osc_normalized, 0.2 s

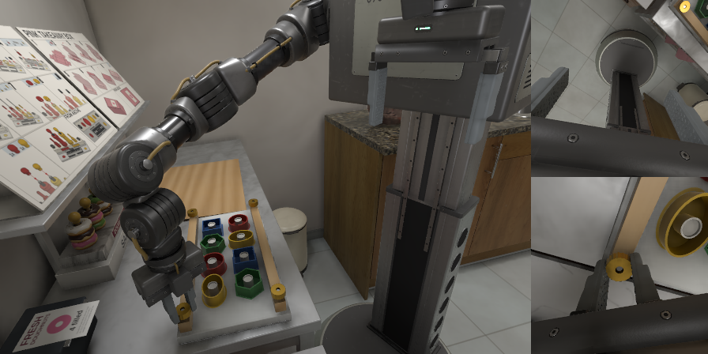R 608 -108 64, 0 0 -100, -99 -11 0, 25. L 322 138 396, 0 0 -100, 0 -100 0, 110. Base. Camera 681 302 506, -52 -73 -44, -79 61 -8

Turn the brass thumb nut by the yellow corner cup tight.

[0.000, 0.000, 0.000, -0.002, -0.001, -0.671, 1.00, 0.000, 0.000, 0.000, 0.000, 0.000, 0.000, -1.00, 0.000, 0.000, 0.000]
